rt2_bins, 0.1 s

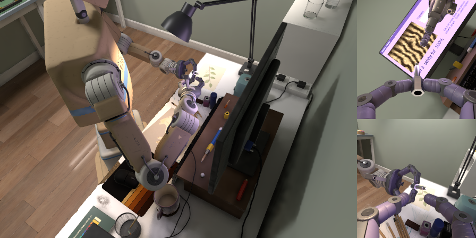R 376 -108 262, 44 85 -27, 90 -42 13, 22, tips 0 -19 146, 0 19 147. L 421 -36 225, 37 -84 40, -34 -52 -78, 12, tips 0 16 130, 0 -12 131. Base. Camera 78 -846 1020, 18 58 -79, 94 -33 -3

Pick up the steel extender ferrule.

0 123 129 124 124 143 131 211 128 128 128 128 128 128 117 124 125 125 123 108 255 128 126 127 128 129 127 128 128 128
